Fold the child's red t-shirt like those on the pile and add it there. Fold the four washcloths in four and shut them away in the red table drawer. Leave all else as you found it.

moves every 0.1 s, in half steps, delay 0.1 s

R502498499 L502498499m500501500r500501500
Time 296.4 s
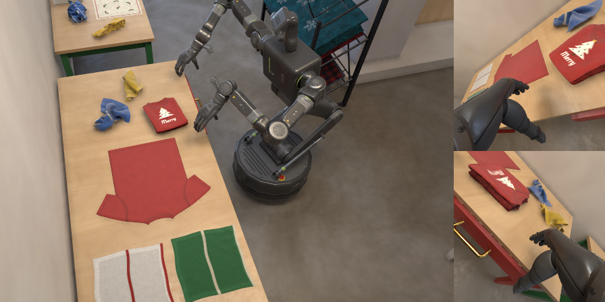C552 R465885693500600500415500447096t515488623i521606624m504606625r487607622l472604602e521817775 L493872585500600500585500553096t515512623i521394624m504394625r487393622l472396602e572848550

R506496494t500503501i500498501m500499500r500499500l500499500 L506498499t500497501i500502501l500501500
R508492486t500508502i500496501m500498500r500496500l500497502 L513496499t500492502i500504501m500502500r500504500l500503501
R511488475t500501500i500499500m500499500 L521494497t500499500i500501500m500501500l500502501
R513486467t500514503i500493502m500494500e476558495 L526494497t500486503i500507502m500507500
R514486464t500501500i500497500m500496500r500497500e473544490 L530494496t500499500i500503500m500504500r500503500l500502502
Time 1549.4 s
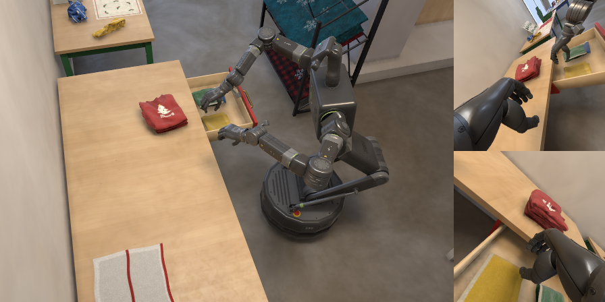C552 R499898634485599494408484464041t514519624i521575625m504575625r487576622l473578609e571834709 L521863552482597516573524436040t515480624i521426625m504426625r487425622l472424609e603816474

R513416479498506504500e500464496
R511424475498504504500e497468490
R508434470497502506500e495470487
R506438466497502506500
R504442463498504508500
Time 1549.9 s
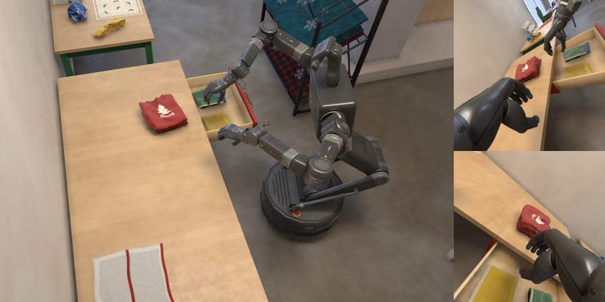C552 R502876627480598493407479469041t514519624i521575625m504575625r487576622l473578609e571823707 L521863552482597516573524436040t515480624i521426625m504426625r487425622l472424609e603815474

R506448462
R504466475499502503500
hold
hold
R501498502
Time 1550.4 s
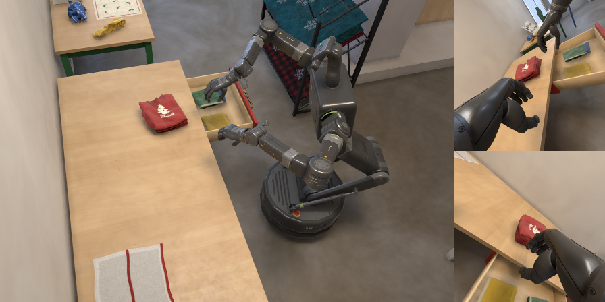C552 R502868621478597493407476471041t514519624i521575625m504575625r487576622l473578609e569820704 L521863552482597516573524436040t515480624i521426625m504426625r487425622l472424609e603815474

hold
B500502500
B502507502
B504514505
B507521508
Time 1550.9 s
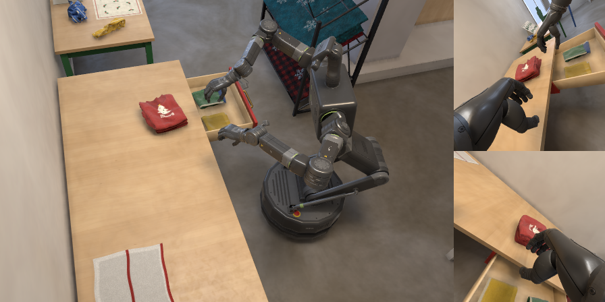C552 R502868620477597492407476471041t514519624i521575625m504575625r487576622l473578609e569820703 L521863551482597516573524436040t515480624i521426625m504426625r487425622l472424609e603815473

B509529510
R501498495501500502500 B511536512
B512542514
B513548517
B515554519
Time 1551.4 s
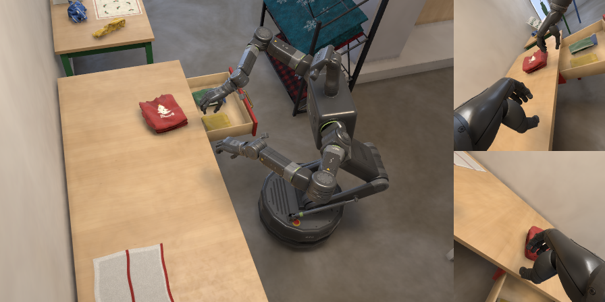C552 R496868594477597492409476466041t514519624i521575625m504575625r487576622l473578609e558820677 L518863526481597515576524439040t515480624i521426625m504426625r487425622l472424609e604815449

B516558520
R501498497 B517561521
B518565523
B519568523
B519570524
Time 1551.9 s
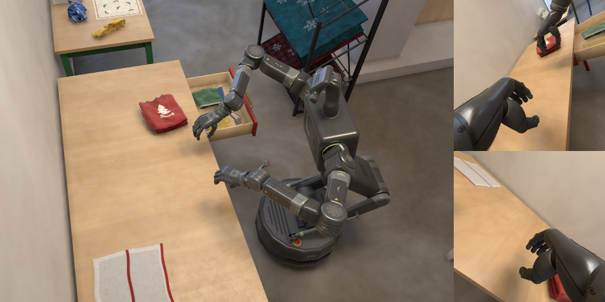C552 R490868555478597490412476460041t514519624i521575625m504575625r487576622l473578609e547820645 L517863488480597514580524445040t515480624i521426625m504426625r487425622l472424609e607815420

B519570524
B519570525
B520569524
B519568523
B518566522
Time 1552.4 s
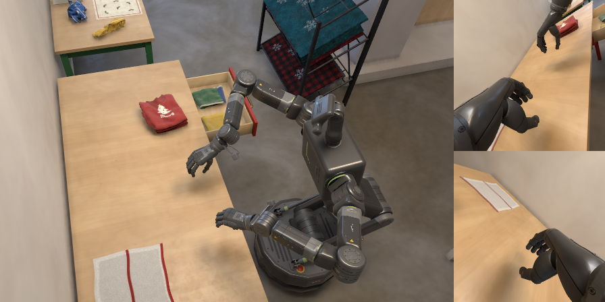C552 R487868503479597488416476452041t514519624i521575625m504575625r487576622l473578609e535820598 L519863439479597512584524452040t515480624i521426625m504426625r487425622l472424609e615815379

B517562521
B516558520
B515552518
B514547516
B512541514
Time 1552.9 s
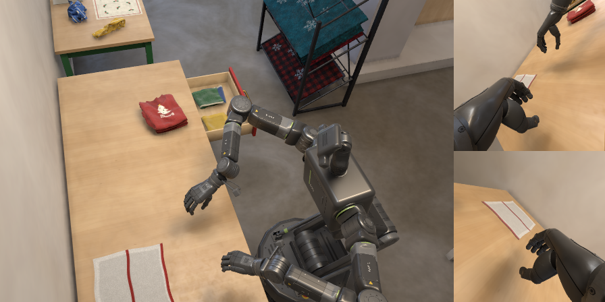C552 R488868454480597487420476445041t514519624i521575625m504575625r487576622l473578609e528820550 L525863393478597511588525459040t515480624i521426625m504426625r487425622l472424609e627815339

B510535512
B508528510
B506521508
B504514505
B502507502
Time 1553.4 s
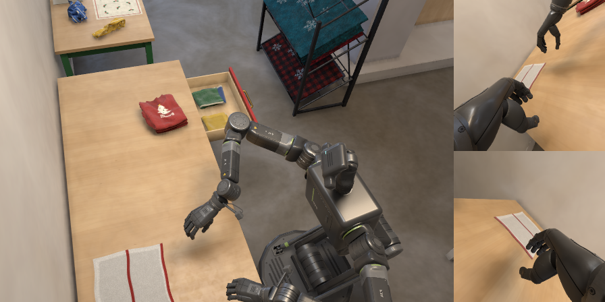C552 R489868433480597486422476443041t514519624i521575625m504575625r487576622l473578609e526820534 L529863374477597510589525462040t515480624i521426625m504426625r487425622l472424609e631815326

hold
hold
hold
hold
hold
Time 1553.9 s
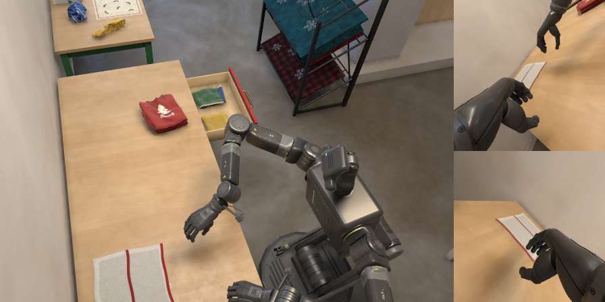C552 R489868432480597486422476442041t514519624i521575625m504575625r487576622l473578609e526820532 L529863372478597509589524462040t515480624i521426625m504426625r487425622l472424609e632815324

hold
hold
hold
R494500501 L490502503500496500500
R487504501501502497500i500499500m500499500r500499500l500499500 L478506501499492498500t500499500r500501500
R477510500502504496500 L462514502500486496500i500501500m500501500
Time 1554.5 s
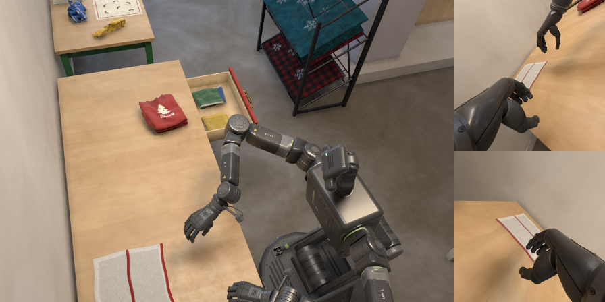C552 R488868431480597486422476442041t514519624i521575625m504575625r487576622l473578609e526821531 L528864372477597509590524464040t515480624i521426625m504426625r487425622l472424609e630815325

R472514500502504496500t501501500 L451518503500484496500i500499500m501500500l500501500
R469516499502504496500i500499500r500499500 L446520503500482496500t501495500i500502500m500501500
R468514500502506496500r500499500l500499500 L445518502499480494500t501500500i500499500m500499500r500501500
R467512499502506496500t500501500i500499500m500499500 L445518502499480494500t500496500i500502500m500501500e435482527
R467514499502506496500m501500500r500499500l500499500 L444518503500480496500t500502500m500502500e434484529
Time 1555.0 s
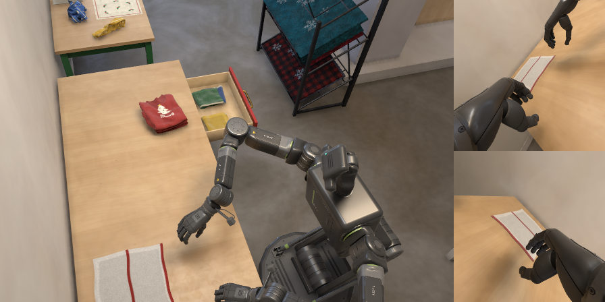C552 R482872431483598489419480445040t515520625i521574625m504574625r487575622l473577609e525822528 L517868372481598506595520476036t515477624i521426625m504426625r487426622l472424609e619812328

R468514500504504495500t500505500i500497500m500499500 L446520503498480497500m500502500
R468514500504504495500t500501500i500499500r500499500l500499500 L446520503498480497500t500502500i500501500r500501500l500501500
R468514498501504495500t500505499i500497500m500498500 L445520502499480494500
R467514499501506495500t500499500i500499500m500498500r500499500l500498500 L445520502499480494500i500499500l500501500
R467514499502506496500t500499500i500500499r500499500 L445520502499480494500t500495500i500502500m500501500
